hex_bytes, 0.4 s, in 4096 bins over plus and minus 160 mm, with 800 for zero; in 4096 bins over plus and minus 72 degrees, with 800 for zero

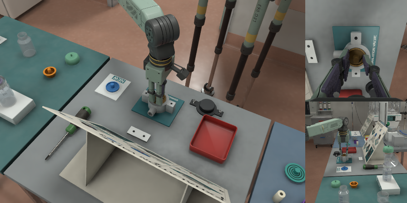R 32 673 580, 0 100 0, 47 0 88, 30. Camera 734, 1 77 63, 100 -2 0

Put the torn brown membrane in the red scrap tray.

7FE8018018008007FFEE9
